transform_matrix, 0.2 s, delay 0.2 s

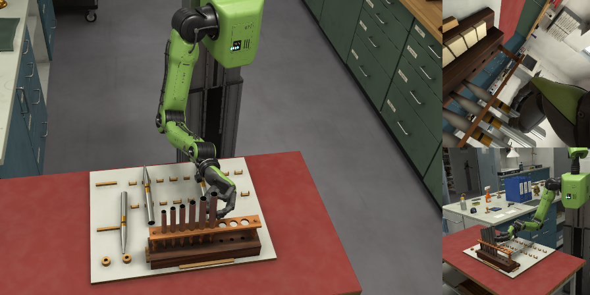R 653 -310 1096, 75 -66 -1, 66 75 -1, 16, tips 14 29 124, 24 61 126, 6 61 125, -9 37 63. Base. Camera 1439 -703 2167, -65 33 -68, 40 92 6
matrix: -0.013 0.656 0.755 0.653 0.004 0.755 -0.656 -0.310 -1.000 -0.005 -0.013 1.096; gripper: 0.016; thumb: 0.014 0.029 0.124; index: 0.024 0.061 0.126; middle: 0.006 0.061 0.125; ring: -0.009 0.037 0.063
base: 0.000 0.000 0.000

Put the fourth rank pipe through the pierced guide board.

matrix: -0.015 0.655 0.755 0.654 0.004 0.756 -0.655 -0.311 -1.000 -0.006 -0.014 1.095; gripper: 0.022; thumb: 0.014 0.028 0.124; index: 0.024 0.064 0.126; middle: 0.006 0.064 0.125; ring: -0.009 0.038 0.063
